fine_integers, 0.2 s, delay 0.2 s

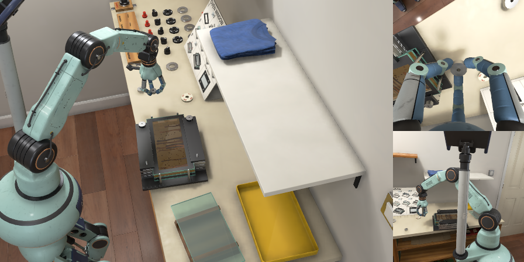R 435 392 124, 1 0 -100, 82 57 0, 22, tips 0 -19 146, 17 9 146, -16 9 146. Base. Camera 296 -1136 1491, 14 67 -73, 97 -24 -3
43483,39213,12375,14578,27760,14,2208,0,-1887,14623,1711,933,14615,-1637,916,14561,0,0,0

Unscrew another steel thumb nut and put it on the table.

41228,47532,10550,21449,22946,173,721,0,-305,13832,-257,-218,13510,156,-85,13529,-5,0,0
